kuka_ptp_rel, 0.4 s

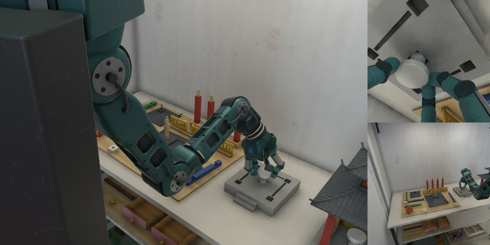R joints 26 23 92 -31 -85 -113, 509 -260 74, 26 -2 -96, 6 100 0, 26, tips 0 -51 153, 6 3 154, -6 3 154. Torso joints 646. Base. Camera -389 -316 732, 83 27 -50, 32 -95 2

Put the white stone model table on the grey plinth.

PTP_REL {A1 -0.04, A2 -0.14, A3 -0.48, A4 -0.04, A5 0.52, A6 0.36}
GRIP(37.6)
SET_thumb({thumb_x 0.0, thumb_y -21.3, thumb_z 0.2})
